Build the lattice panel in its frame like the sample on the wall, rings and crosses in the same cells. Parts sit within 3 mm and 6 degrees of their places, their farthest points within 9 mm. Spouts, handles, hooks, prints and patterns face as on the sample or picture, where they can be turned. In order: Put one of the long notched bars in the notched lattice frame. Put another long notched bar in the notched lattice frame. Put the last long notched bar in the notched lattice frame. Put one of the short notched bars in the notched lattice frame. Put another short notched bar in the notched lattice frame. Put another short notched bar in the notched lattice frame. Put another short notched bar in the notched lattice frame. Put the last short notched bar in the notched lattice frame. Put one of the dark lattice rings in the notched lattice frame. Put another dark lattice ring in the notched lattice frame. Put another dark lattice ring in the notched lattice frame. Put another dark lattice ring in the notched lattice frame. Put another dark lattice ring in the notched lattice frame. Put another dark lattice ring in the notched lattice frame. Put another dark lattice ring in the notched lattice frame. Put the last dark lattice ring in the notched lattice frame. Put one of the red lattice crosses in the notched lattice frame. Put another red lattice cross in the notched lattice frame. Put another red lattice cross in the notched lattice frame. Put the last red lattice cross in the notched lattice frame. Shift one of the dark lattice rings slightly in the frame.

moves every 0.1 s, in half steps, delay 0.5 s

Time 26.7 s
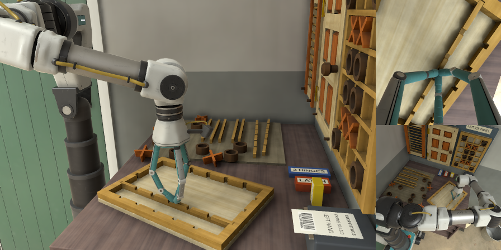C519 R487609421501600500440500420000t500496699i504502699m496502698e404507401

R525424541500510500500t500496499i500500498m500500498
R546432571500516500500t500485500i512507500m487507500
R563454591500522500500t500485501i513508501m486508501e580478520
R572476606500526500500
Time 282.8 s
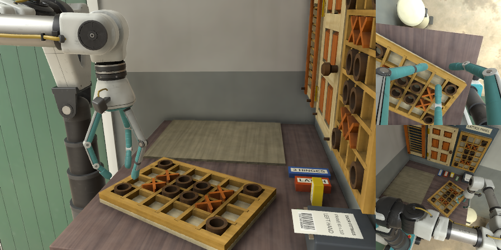C519 R460583409501600501419500559051t500468699i527516699m472516699e371502402

R553520563t500502500i499499500m501500500
R563524575t500506499i493495499m507496499
R567526577t500502500i499499500m501499500
R568526579t500504500i496498500m503498500
R567526580t500503501i497499501m503499501e591528504
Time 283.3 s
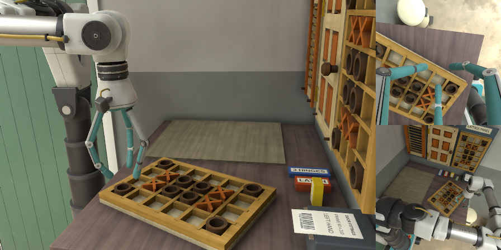C519 R462584411500600500419500559050t500469699i527516699m473515699e373503401

R567526580t500503500
R567528580t500503499i496498499m504498499
R560536572t500511496i487492495m513492495
R550546562498500501500t500500501i500499500m500499500
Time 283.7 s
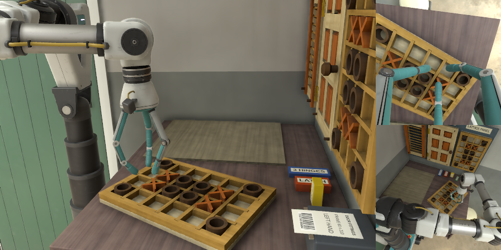C519 R472588423500600500419500559035t500476699i521512699m479512699e387508400

R531548539t500497502i504502502
R513544520t500494502
R501528504
hold
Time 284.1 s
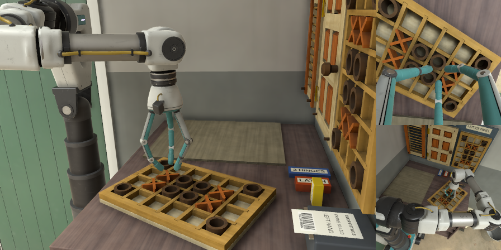C519 R485594436500600500419500559029t500480699i518510699m482511699e404513401

hold
hold
hold
hold
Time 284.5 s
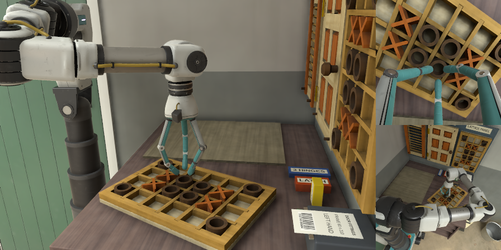C519 R492602444499600499419500559027t500480700i517510700m483509699e414518404

hold
hold
R497496503
hold
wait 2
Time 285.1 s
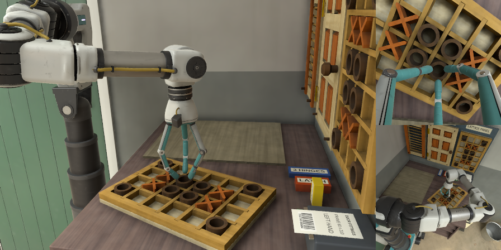C519 R492604444499600500419500559028t500479699i518510700m482510699e414519404

R500498503
R500502503
R500506503500498497500
R500510503
R498512501
R497512503
R497512503
R497512503
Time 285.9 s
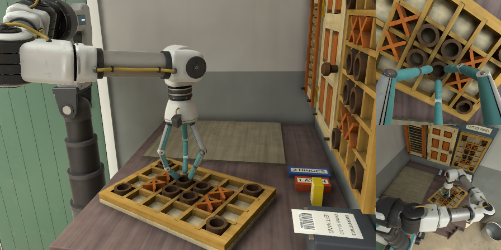C519 R492604444500600500419500559028t500479699i518510700m482510699e414519404

R498516501m501501500
R498498501
Ri500501501m501502501
hold
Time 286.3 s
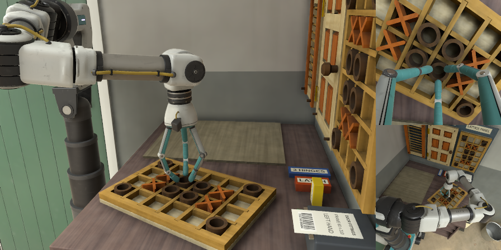C519 R492606444501600500419501558028t500479699i518510700m482510699e414519404

hold
hold
hold
R497482503
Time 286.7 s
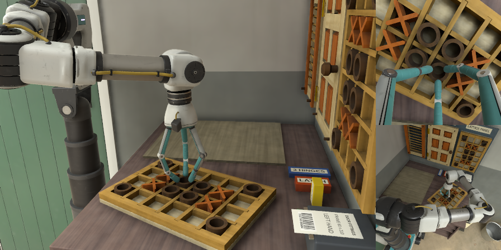C519 R492607444501600500419501558028t500479699i517510699m483510699e414519404

R498464501t500497500i504502500m497502500
R499436496t500492500i508505500m492504500
R502418483t500490500i509505500m490504500
R507414454m493503500
R513426423
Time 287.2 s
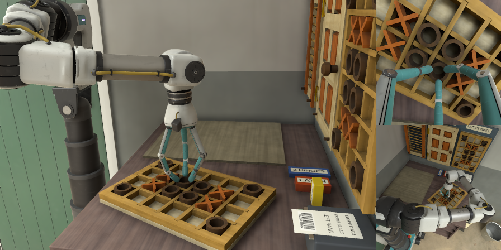C519 R492606444501600500419501558028t500479699i517510699m483511700e414519404

R517446397501502502500
R520464384
R521476378
R519480380
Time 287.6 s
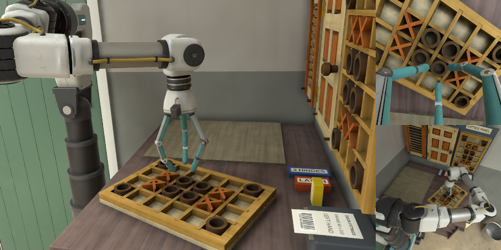C519 R492598443501600500419501558044t500472699i524514700m476514700e412517403

R517482387
R516484398
R513488420
R509490444
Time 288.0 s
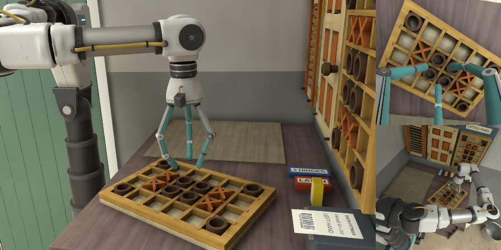C519 R496587423500600501419500559050t500469699i527516700m473516700e409514402

R505492471
hold
hold
hold
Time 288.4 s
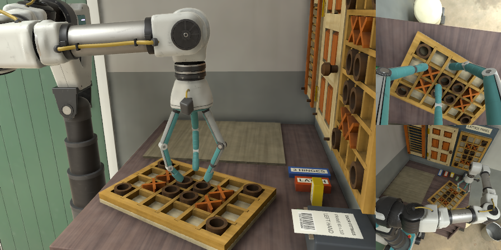C519 R499584403500600501419499559050t500469699i527516700m473516700e409513402

hold
hold
hold
hold
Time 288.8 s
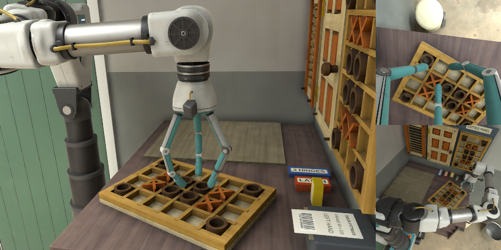C519 R500583397500600501419500559050t500469699i527516700m473516700e410513402

hold
hold
hold
hold
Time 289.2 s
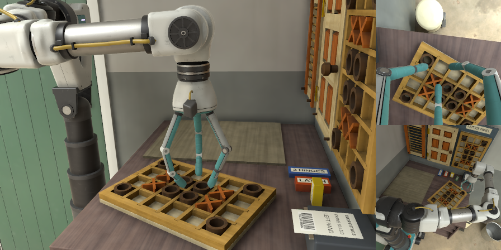C519 R500583397500600500419500559050t500469699i527516700m473516700e410513402

hold
hold
hold
hold
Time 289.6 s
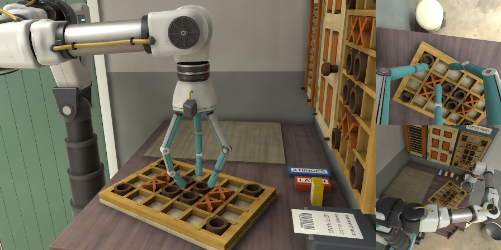C519 R500583397500600500419500559050t500469699i527516700m473516700e410513402

done
